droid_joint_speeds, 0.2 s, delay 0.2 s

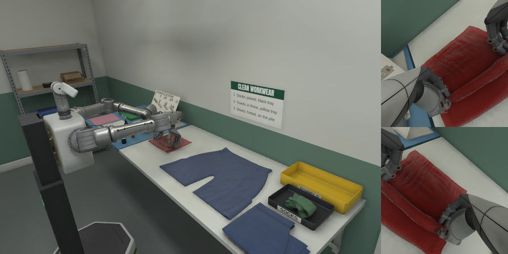R joints 88 35 -91 64 -89 65 -134, 689 -54 28, -41 -1 -91, 91 4 -41, 10, tips 16 38 134, 25 63 135, 6 64 135, -11 64 132. L joints 75 46 -77 94 73 -75 63, 687 150 29, -40 1 -92, -91 3 40, 5, tips 17 -42 133, 25 -62 135, 6 -63 135, -11 -61 131. Torso joints 633. Base. Camera -182 -1475 851, 55 74 -38, 79 -62 -6

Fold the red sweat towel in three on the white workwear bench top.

[0.09, 0.09, -0.10, 0.32, -0.42, -0.22, 0.44, 0.80, -0.001, -0.008, 0.000, 0.000, 0.007, 0.000, 0.000, 0.018, 0.000, 0.000, 0.019, 0.000, -0.10, 0.09, -0.04, 0.26, -0.52, 0.12, 0.30, 0.81, -0.005, 0.003, -0.005, 0.000, -0.006, 0.000, 0.000, -0.012, 0.000, 0.000, -0.008, 0.000, 0.000, 0.000, 0.000, 0.00]
